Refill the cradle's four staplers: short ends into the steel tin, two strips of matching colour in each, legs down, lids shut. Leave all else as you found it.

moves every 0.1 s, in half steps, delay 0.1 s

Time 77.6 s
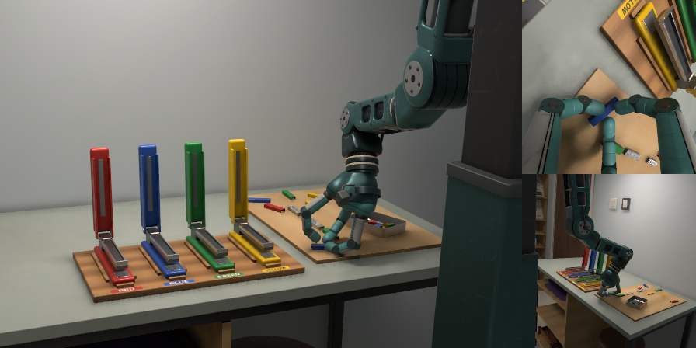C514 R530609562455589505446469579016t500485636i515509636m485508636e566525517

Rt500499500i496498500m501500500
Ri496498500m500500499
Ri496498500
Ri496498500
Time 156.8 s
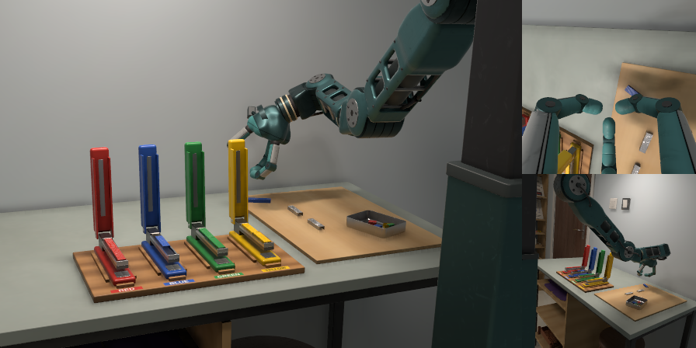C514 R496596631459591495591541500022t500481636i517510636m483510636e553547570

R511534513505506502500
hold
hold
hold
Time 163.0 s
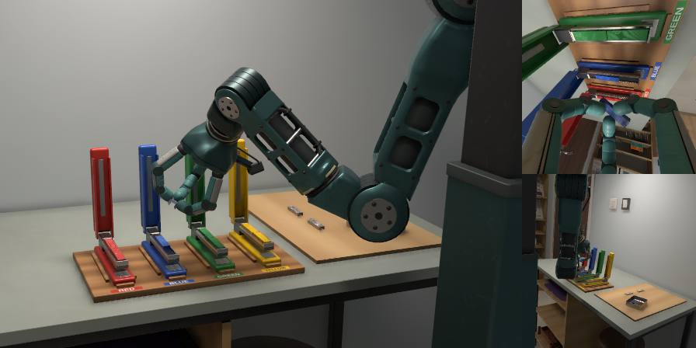C514 R465584534451587508489503401014t500485636i514508637m487508637e544574509

R495546471549454450500
R496546478537464462500
R497542486524476475500
R499526494510488488500
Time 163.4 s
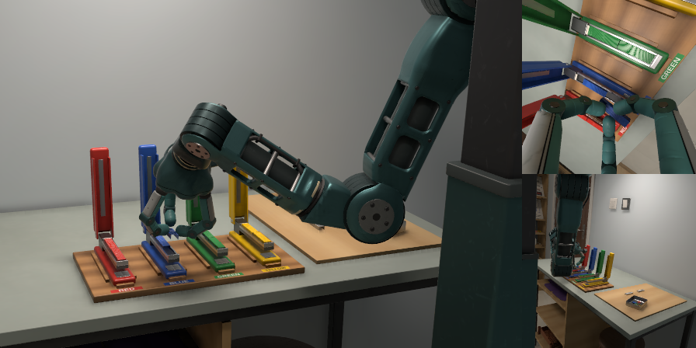C514 R464594529479594528528533410014t500485636i514508637m487508637e541572504

R501510497503496496500
hold
hold
hold
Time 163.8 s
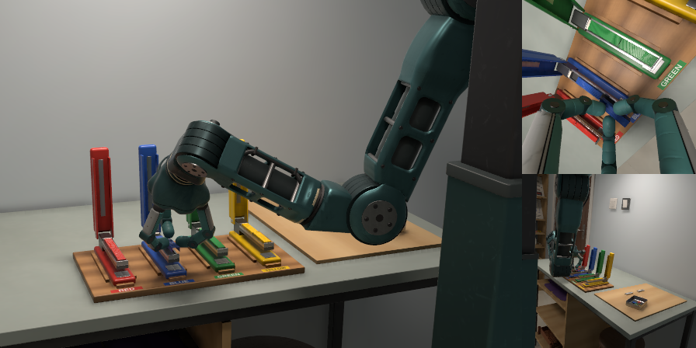C514 R464597528483593531535536413014t500485636i514508637m487508637e541573503

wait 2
R500506500
R498512501
R495510509499500503500
R493504517498500505500
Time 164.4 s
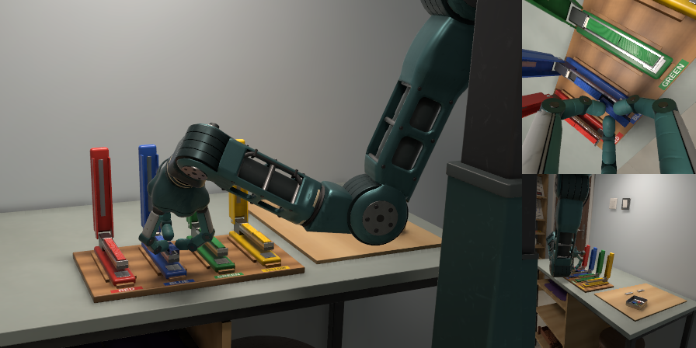C514 R464599528483593531535535413014t500485636i514508637m487508637e542573503

R493500521497502508500
R492500520497500508500
R496506511506500508500
R499508503515500508500
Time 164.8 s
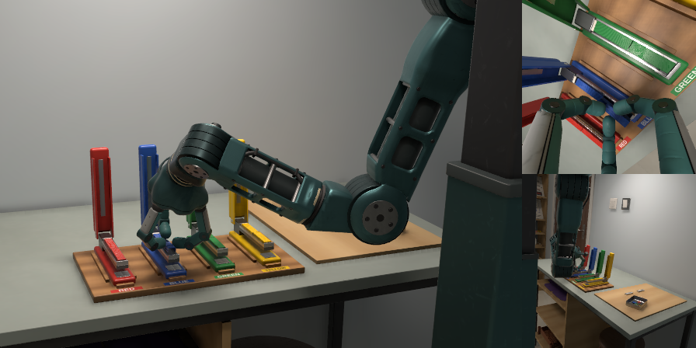C514 R462599533478593530533536413014t500485636i514508637m487508637e543573505

R504506498513500505500
R504502500
R503504501505500491500
R498504501506500484500
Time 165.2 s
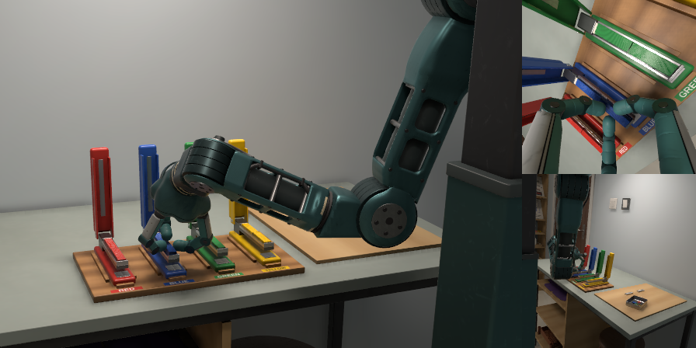C514 R463600533476590537532543416014t500485636i514508637m486508637e545574504

R497502499505500488500
hold
hold
hold
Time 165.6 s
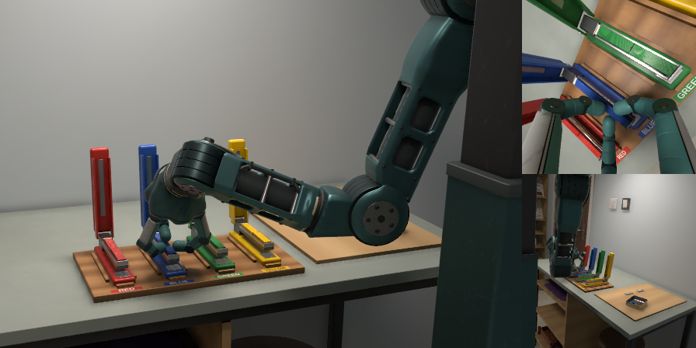C514 R462601533482590540535544417014t500485636i514508637m486508637e542573503

R500500500
hold
hold
hold
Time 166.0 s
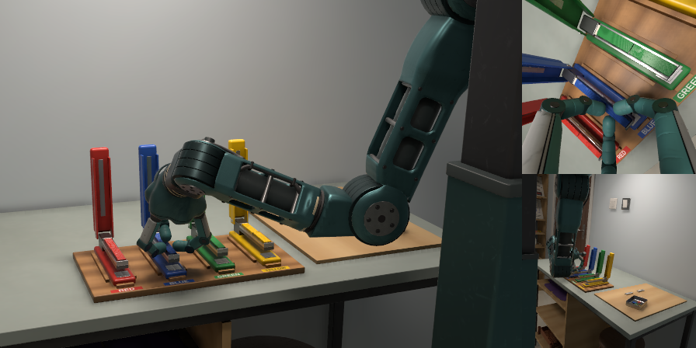C514 R462601533482590540535544417014t500485636i514508637m486508637e542573503

Rt500499500i499499499
R500498500t500496500i502501499m498501499
Rt500489501i509505500m491505500
R500494500t500485501i513507500m487508500
R502476499t500488501
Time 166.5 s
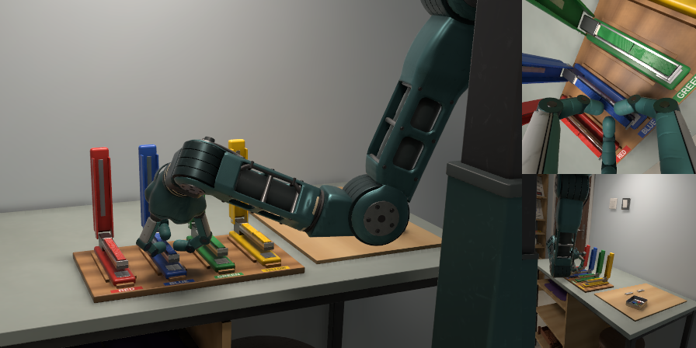C514 R462601533482590540535544417021t500481636i516509636m484509636e542573503

R507454501499502498500
R522430514496508497500t500498500
R538410533493514499500
R549402550492518502500
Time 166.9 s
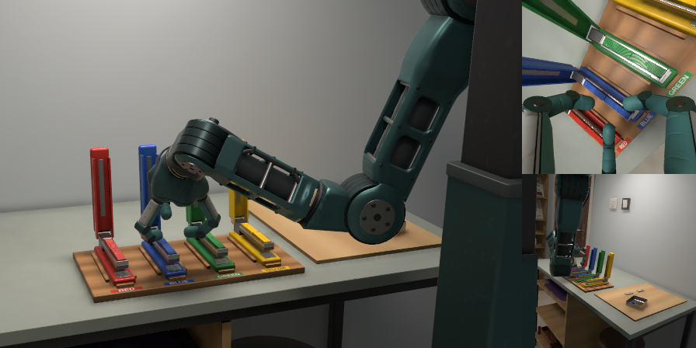C514 R465591534484590539533543416045t500469637i526515636m474515637e540572503

R555404562492522502500
R558412574490522503500
R559422585491520504500
R557436599490516503500
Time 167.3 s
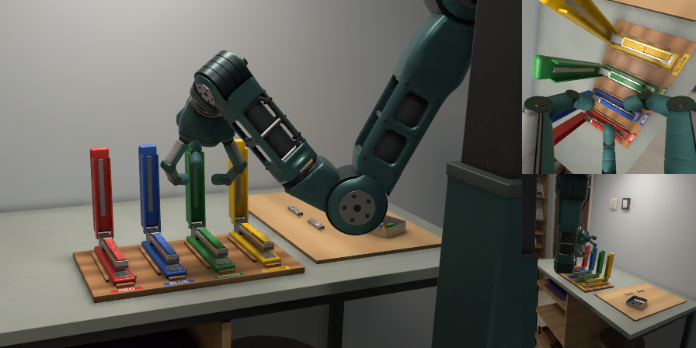C514 R476571546487593535520537409045t500469637i527515636m473515637e535570508

R553452608487512500500
R542474613488506497500
R528492609489500496500
R517514581492498497500
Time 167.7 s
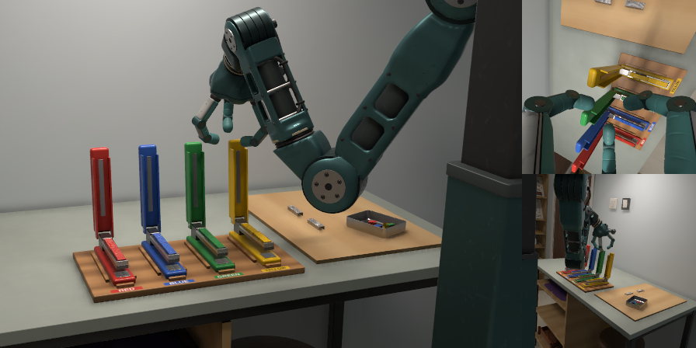C514 R487561568489596527512528405045t500469637i527515636m473515637e530566522

R508526547495498498500
R501520520
hold
hold
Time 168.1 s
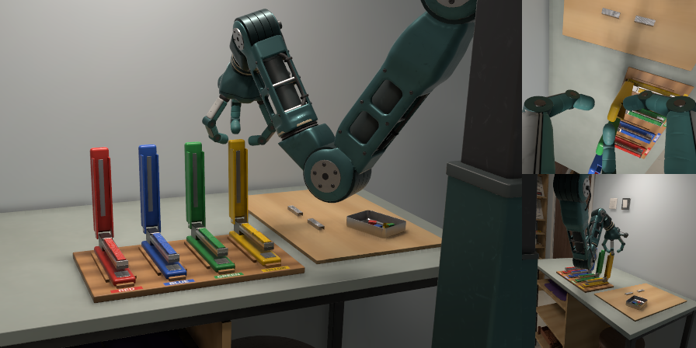C514 R489565580490597522513523404045t500469637i527515636m473515637e532565530

hold
R501522497
R505540491
R510530475504502503500
